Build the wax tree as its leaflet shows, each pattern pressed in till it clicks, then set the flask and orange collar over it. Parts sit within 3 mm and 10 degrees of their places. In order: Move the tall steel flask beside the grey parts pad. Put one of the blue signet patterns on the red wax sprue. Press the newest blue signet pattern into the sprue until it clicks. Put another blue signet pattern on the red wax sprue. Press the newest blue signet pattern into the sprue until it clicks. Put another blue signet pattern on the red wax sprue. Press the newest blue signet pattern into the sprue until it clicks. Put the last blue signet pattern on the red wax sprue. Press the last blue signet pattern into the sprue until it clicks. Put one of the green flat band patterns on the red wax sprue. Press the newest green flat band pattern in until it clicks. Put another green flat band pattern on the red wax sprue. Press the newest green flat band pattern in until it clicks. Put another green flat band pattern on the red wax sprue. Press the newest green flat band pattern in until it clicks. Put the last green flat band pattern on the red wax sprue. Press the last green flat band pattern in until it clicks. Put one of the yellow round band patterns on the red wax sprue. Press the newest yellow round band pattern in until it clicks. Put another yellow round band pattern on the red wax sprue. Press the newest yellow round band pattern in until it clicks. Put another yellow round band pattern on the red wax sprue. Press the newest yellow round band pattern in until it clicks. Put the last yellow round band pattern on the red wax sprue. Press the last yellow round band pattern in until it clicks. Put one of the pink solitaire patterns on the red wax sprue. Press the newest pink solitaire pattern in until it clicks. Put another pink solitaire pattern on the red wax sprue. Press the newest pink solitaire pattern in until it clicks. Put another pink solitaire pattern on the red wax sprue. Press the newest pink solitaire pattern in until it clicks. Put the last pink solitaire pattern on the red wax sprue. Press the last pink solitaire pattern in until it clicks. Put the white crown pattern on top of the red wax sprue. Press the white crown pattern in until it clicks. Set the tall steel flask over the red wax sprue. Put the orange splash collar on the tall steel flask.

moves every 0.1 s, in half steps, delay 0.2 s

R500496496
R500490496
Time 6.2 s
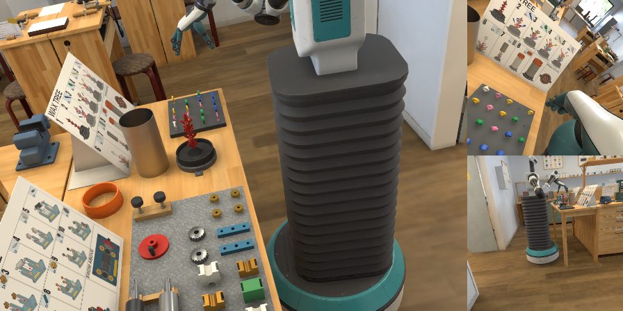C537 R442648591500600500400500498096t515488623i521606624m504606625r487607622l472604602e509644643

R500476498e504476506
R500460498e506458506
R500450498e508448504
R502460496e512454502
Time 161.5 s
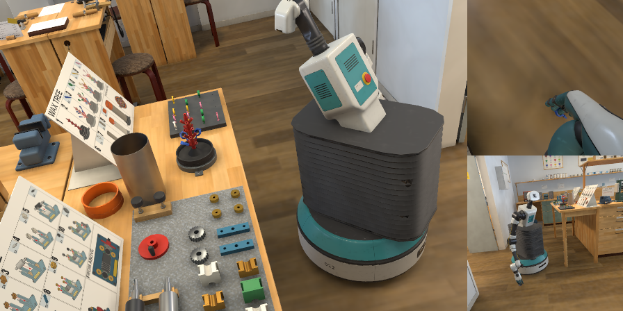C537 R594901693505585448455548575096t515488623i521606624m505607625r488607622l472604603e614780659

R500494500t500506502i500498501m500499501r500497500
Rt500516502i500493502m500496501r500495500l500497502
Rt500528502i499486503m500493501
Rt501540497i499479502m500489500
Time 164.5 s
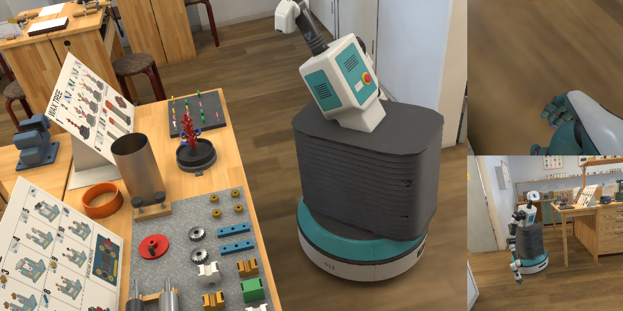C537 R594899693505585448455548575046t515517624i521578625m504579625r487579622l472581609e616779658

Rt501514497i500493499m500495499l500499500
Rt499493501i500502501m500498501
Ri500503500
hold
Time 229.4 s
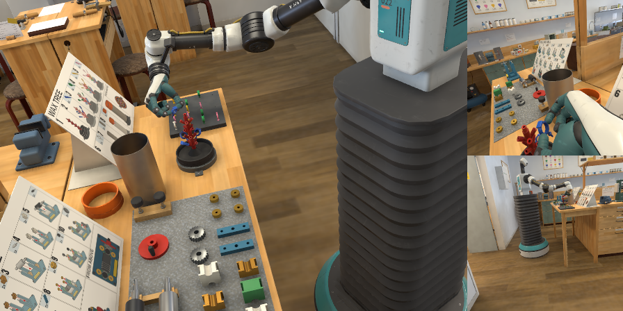C537 R432661514557559443436487424008t517530606i518562608m506543569r490541562l479539556e498630561

R530470485482516464500
R519490491488512477500
R510506494494506490500
hold
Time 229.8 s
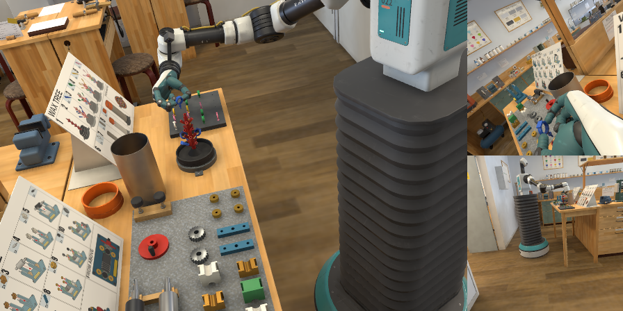C537 R438652510561530427424498435008t517530606i518562608m506543569r490541562l479539556e506629572

R502502497498500499500
hold
hold
hold
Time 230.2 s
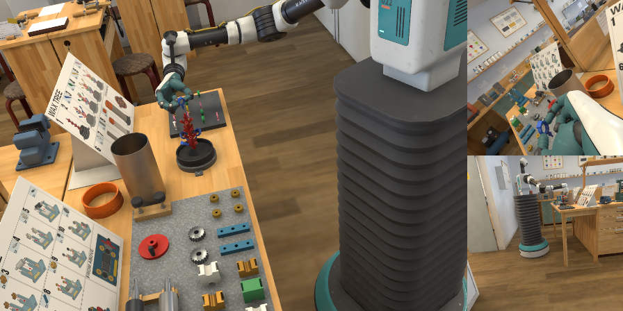C537 R439653509560524424422500438008t517530606i518562608m506543569r490541562l479539556e507630573

R504504498503504502500
R504512498506506501500
R504514498506504501500
R504512498
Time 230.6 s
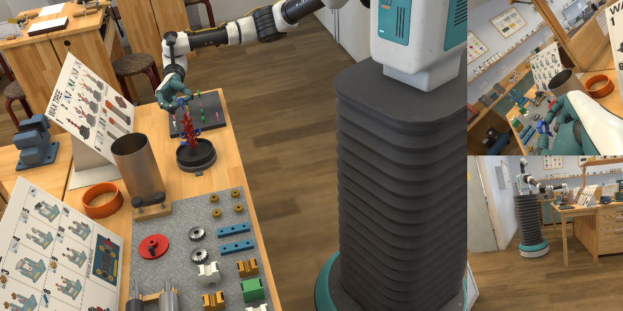C537 R439653509560525424421500438008t517530606i518562608m506543569r490541562l479539556e508630573

hold
R501500498
hold
hold
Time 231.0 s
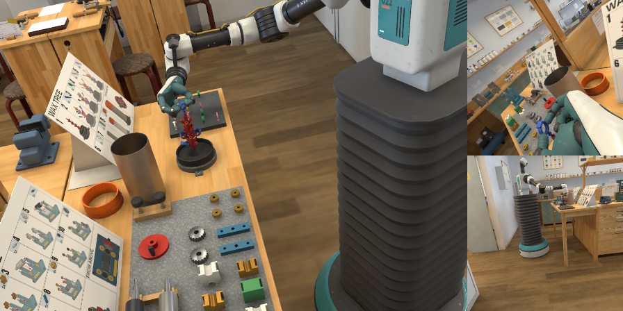C537 R439656509558527423420502440008t517530606i518562608m506543569r490541562l479539556e508631573

hold
R503498499
R503500499
hold
hold
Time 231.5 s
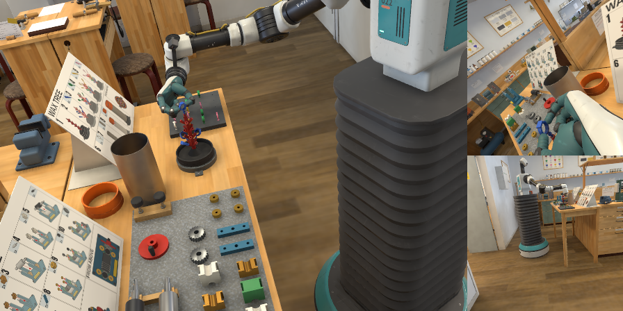C537 R439657509558527423420502440008t517530606i518562608m506543569r490541562l479539556e508631573

hold
R504498498
R504500498
Ri500499500
R503498499t500499500i500501500
Rt500496501i500503500
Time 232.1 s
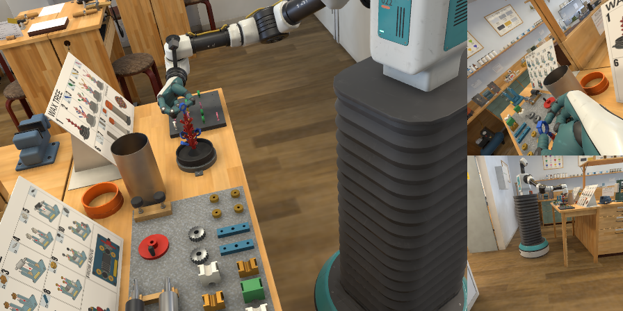C537 R439657509558527423420501440008t517530606i518562608m506543569r490541562l479539556e508631573

hold
Rt500498500i500503500
Rt500501500m500500502r500500502l500500502
Rt500501500m500500503
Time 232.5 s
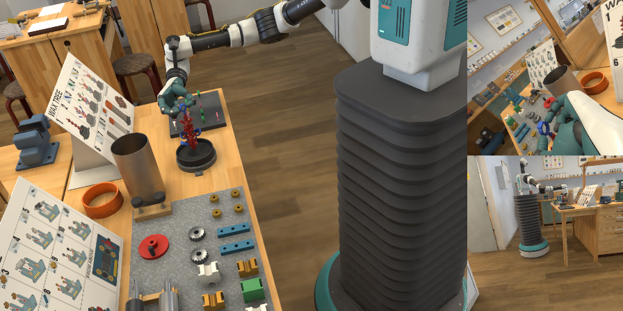C537 R439657509558527423420501440013t517526607i518566608m506543570r490541562l479539556e508631573

R500496500m500500504
R493492512r500500502l500500502
R484488523
R478486529
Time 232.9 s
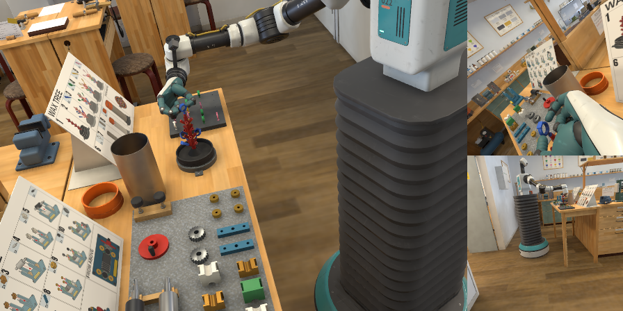C537 R439657509558527423420501440013t517527607i518567608m506543573r490541564l479539558e508631573

R479486527r500499501
R490490517
R499494506
hold
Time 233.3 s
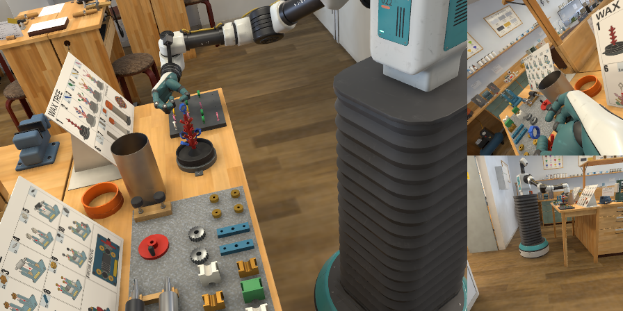C537 R434655516558527423420502440013t517527607i518567608m506543574r491540566l479539560e504629570

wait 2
Rt500499501i499501502
Rt501494509i498509510
Rt501480516i497523516
Rt501471516i498531513
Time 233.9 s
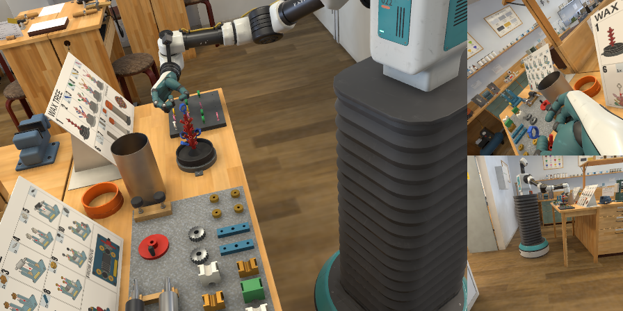C537 R434655516558527423420502440013t517527607i517567609m506543574r490540566l479539560e504629570

Rt498469507i500524505
Rt498481501i501514499
Rt498490498i501506498
hold
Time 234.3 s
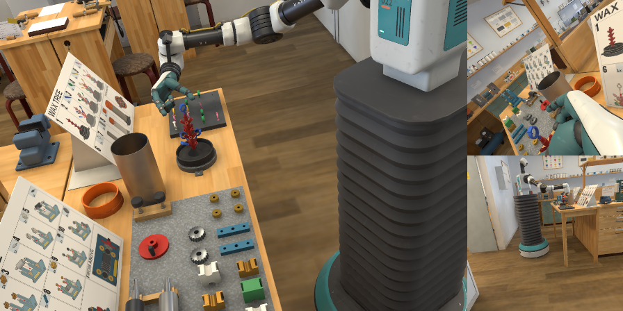C537 R434655516558527423420502440059t518498625i514600625m506543574r490540566l479539560e504629570

Rt499499499
R503488499t499512501i500489501
R502476497501500503500t499515501i499488500
R501468494509500508500t500515501i500489500
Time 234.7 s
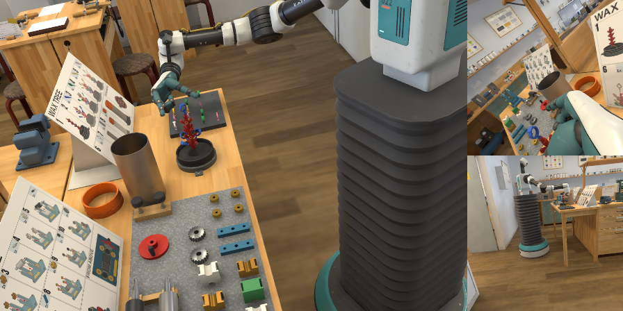C537 R434655516558527423420502440069t516489623i515602625m506543574r490540566l479539560e504629570

R497466489520500517500t500513500i500491499
R496468484533500526500t500513500i500488500
R494468478543500534500t500513500i500488500
R494470475548500537500t500511500i500488500
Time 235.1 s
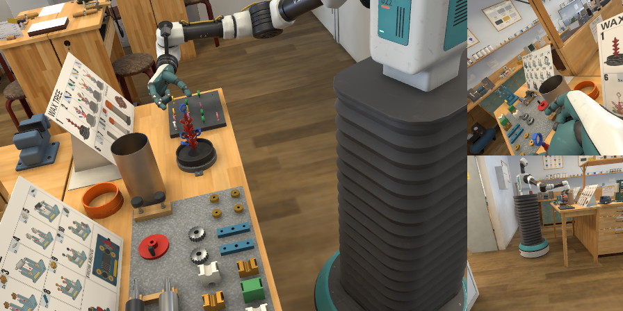C537 R433650514554543428420501440038t515510624i515584625m506543574r490540566l479539560e505625574

R493472473549500538500t500509500i500488500
R493476473549500538500t500508500i500495500
R494476471549500538500t500502500i500495500
R494476471549500538500t500503500
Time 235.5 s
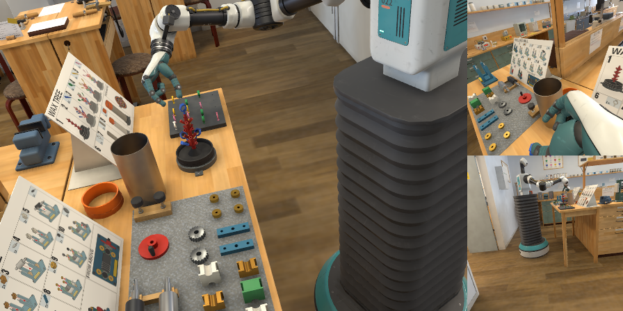C537 R431646510541574447420501440021t515521624i515571625m506543574r490540566l479539560e506622577

R494474471548498537500t500503499i500495499
R493476473544500535500t501515496i502485496m500500498r500500498l500500498
R495480476540500530500t500504499i500495499m499500500r499500500l500500499
R497482482533500526500t501510498i501490498m500500498r500501498l500500498
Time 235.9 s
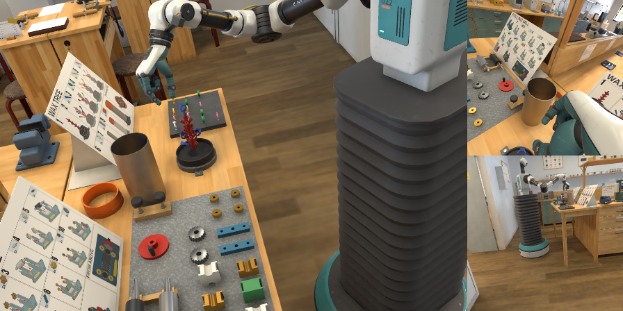C537 R428642506518595476420500439014t515526624i515566625m506543574r491540566l479539560e503628569

R499486486526500520500t500493502i499509502m500500502r500500501l500500501
R501490491516500512500i499508502
R502494497509498505500m500500502
hold
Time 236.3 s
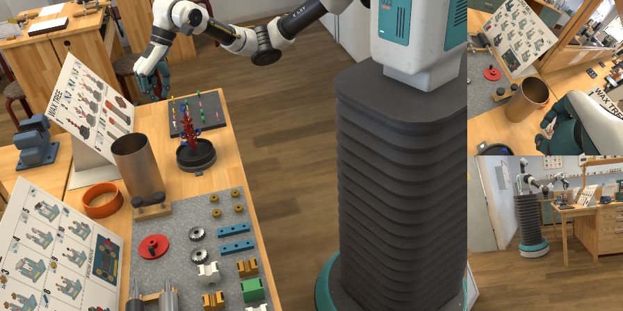C537 R426640503501600497420499440006t516531623i516562624m506543573r490540565l478539559e501638554

R503498499
hold
hold
hold
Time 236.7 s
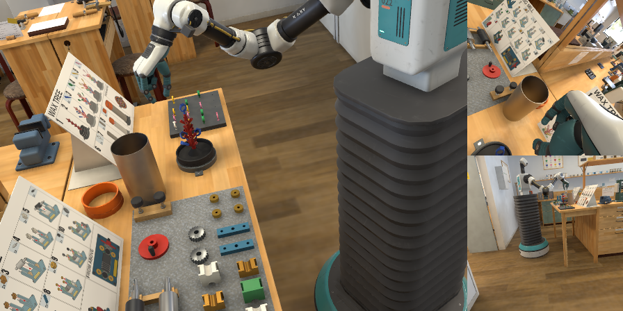C537 R426640503500600499421500439014t515526624i515567625m506543575r490540566l478539559e500639551

B496499500
B483498502
B470496504
B463495505
B467496503
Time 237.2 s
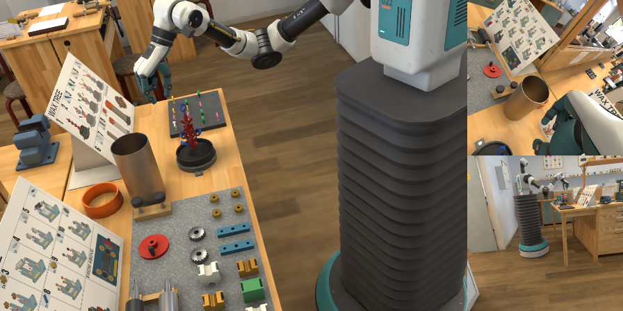C537 R427640504501600500421500439014t515526624i515567625m506543575r490540566l478539559e502639553

B481498502
hold
hold
hold
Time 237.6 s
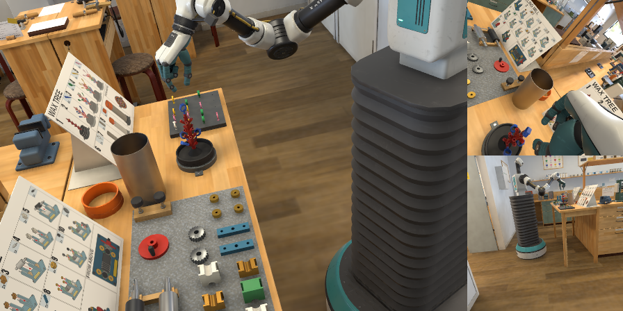C537 R441638513499600499421498438014t515526624i515567625m506543575r490540566l478539559e511639559

hold
hold
hold
hold
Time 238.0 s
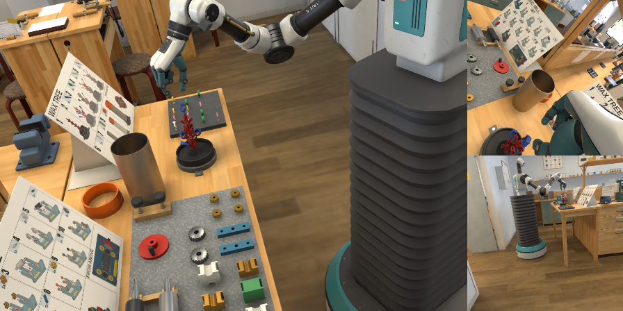C537 R437640510501600500421500438014t515526624i515567625m506543575r490540566l478539559e511639559

hold
hold
hold
R500512496
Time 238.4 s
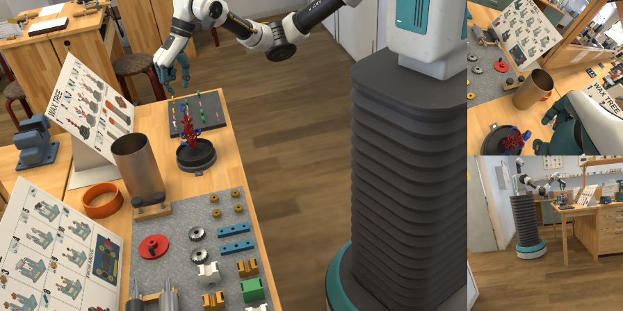C537 R438639511500600499421499438014t515526624i515567625m506543575r490540566l478539559e511639559

R501526494502500501500
R503532495
R502528497
R501516498
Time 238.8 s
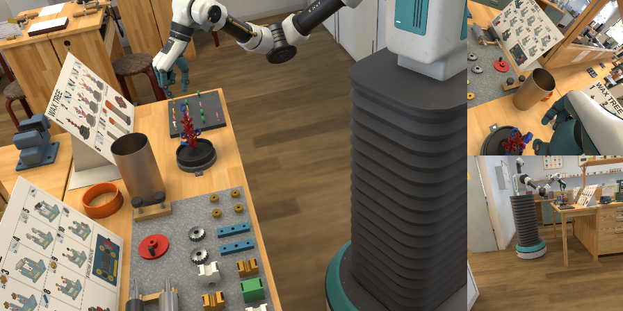C537 R438642510500600500421500438014t515526624i515567625m506543575r490540566l478539559e512641558

hold
hold
hold
R506508501
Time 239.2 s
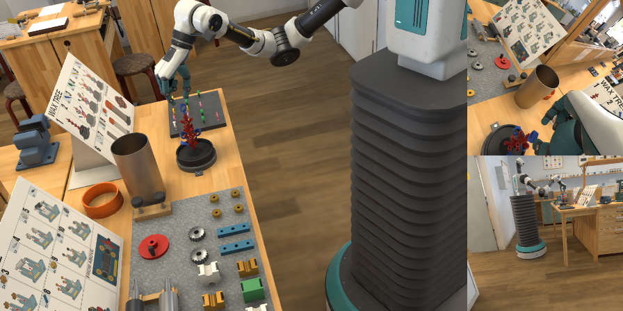C537 R438647510500600500421500438014t515526624i515567625m506543575r490540566l478539559e514643558

R507522504501502498500
R505526503
R503522499i500499500
R503516499t500504499i500495499m500500498r500500499l501500499
R503510499t500504500i500495500m500500499r499500500l501500500
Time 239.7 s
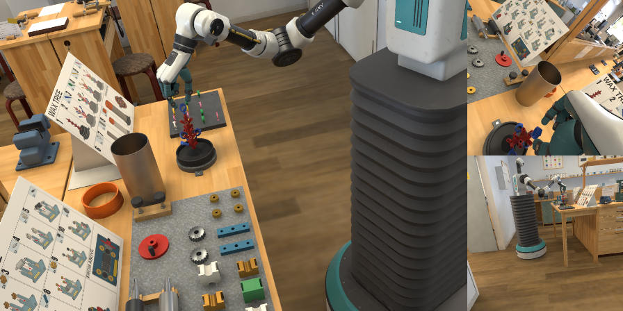C537 R438651511501600500421501439014t515526624i515567625m506543575r490540566l478539559e516644559

Ri500496500
Rt500502500i500501500m500500501r500500501l500500501
Rt500503501
Rt500504500
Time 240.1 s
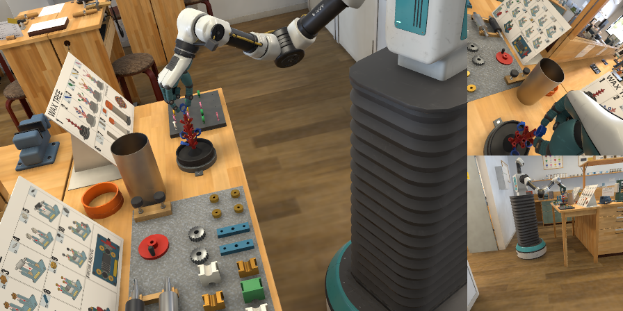C537 R438654511501600500421501439009t515530624i515563626m506543573r490540566l479539559e517645560

Rt499500500i500499500
Rt500502499i501495499m500500498r500501498l500500498
R502498497m500500497r500500497
Rt500503499i500495499m500500497r500500497l500500497
Rm500500497r500500497
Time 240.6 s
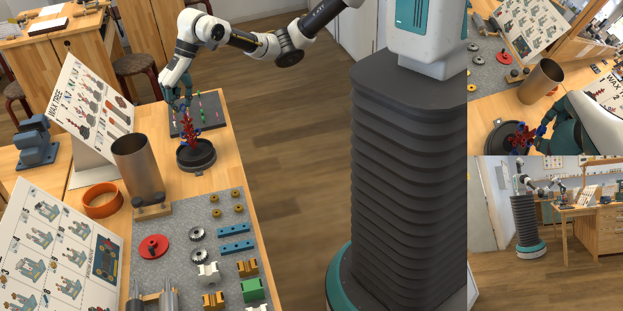C537 R438654511501600500421501439008t515531624i516563625m506544573r490540565l479539559e517645559

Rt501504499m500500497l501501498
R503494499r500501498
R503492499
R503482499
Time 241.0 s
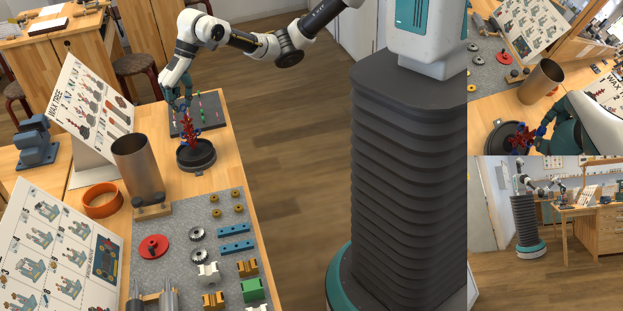C537 R438654511501600500421501439007t515531624i515563625m507544569r490540562l479540556e517645559

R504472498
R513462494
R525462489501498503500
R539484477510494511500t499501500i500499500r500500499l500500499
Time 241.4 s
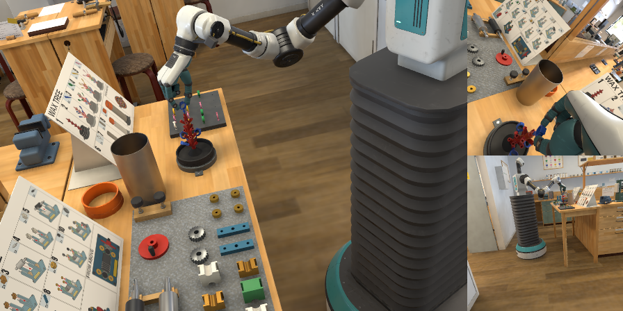C537 R438651511501600501421501439005t516532624i515561625m507544569r490541561l479540556e516644559

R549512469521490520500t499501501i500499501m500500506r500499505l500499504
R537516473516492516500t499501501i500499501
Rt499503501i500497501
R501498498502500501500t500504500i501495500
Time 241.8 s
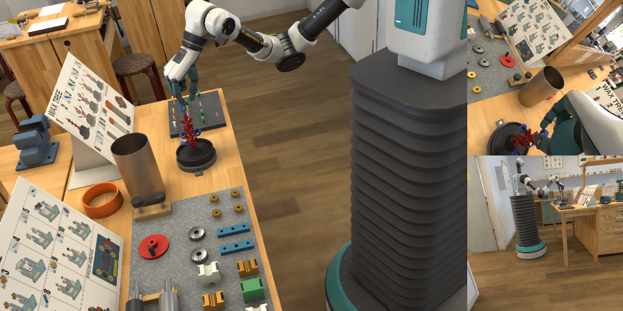C537 R446649506491599509424499435002t515534624i516559625m507543572r490540564l479540557e520651552

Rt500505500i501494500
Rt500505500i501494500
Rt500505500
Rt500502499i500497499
